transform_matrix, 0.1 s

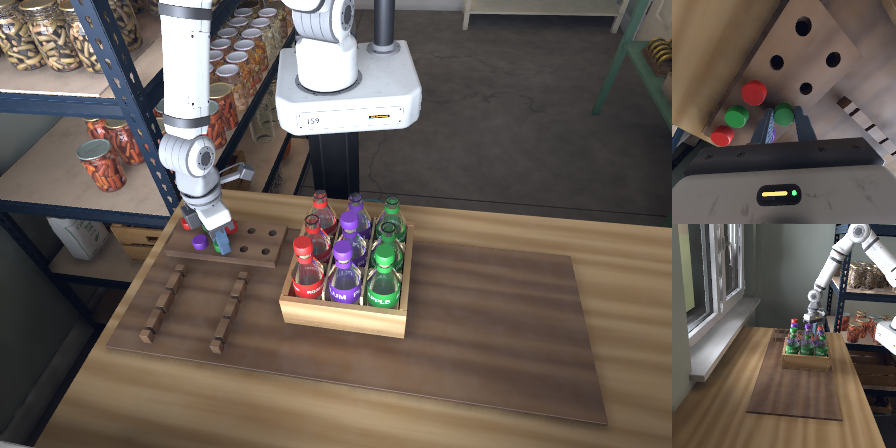R 473 -235 42, 0 0 -100, 84 54 0, 29. Camera 1067 11 702, -69 -1 -73, 4 100 -5
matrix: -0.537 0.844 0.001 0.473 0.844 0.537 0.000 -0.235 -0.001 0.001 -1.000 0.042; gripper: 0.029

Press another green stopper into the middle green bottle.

matrix: -0.537 0.844 0.001 0.473 0.844 0.537 0.000 -0.235 -0.001 0.001 -1.000 0.043; gripper: 0.000
